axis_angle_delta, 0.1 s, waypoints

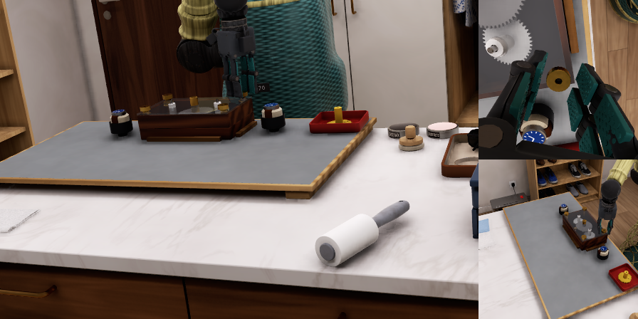R 652 73 125, 1 -1 -100, -80 60 -1, 35. Camera 2530 615 540, -91 -28 -29, -25 96 -13

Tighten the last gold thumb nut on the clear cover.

position: -0.1 -0.1 -0.1; rotation: 0.00 0.00 1.00 35.1
